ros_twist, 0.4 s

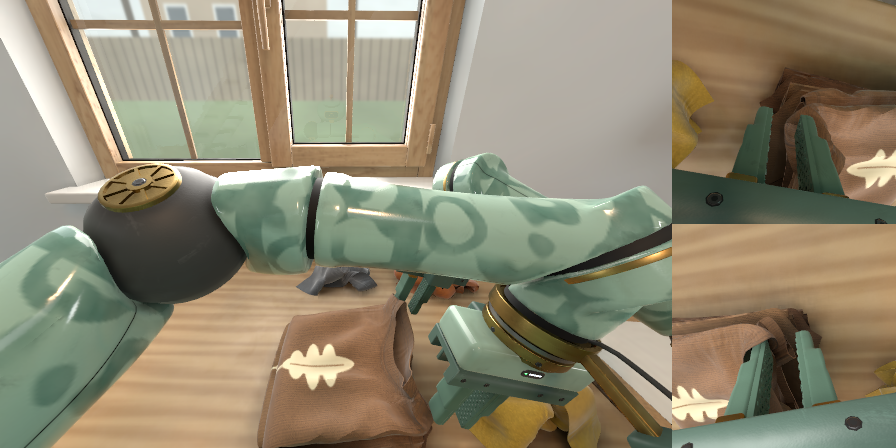R 561 -120 874, 0 27 -96, 1 -96 -27, 20. L 409 -127 875, -1 26 -97, 2 96 26, 20. Base. Head 0 26. Camera 280 -1 1160, 90 0 -44, 0 -100 0

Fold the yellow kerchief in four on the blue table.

right_twist: {linear: {x: 0.000, y: -0.013, z: 0.044}, angular: {x: -0.35, y: 0.00, z: 0.00}}
right_gripper: {position: 0.020}
left_twist: {linear: {x: 0.001, y: -0.015, z: 0.045}, angular: {x: -0.35, y: 0.00, z: 0.00}}
left_gripper: {position: 0.020}
cmd_vel: {linear: {x: 0.000, y: 0.000}, angular: {z: 0.000}}
head: {pan: 0.00, tilt: 0.00}
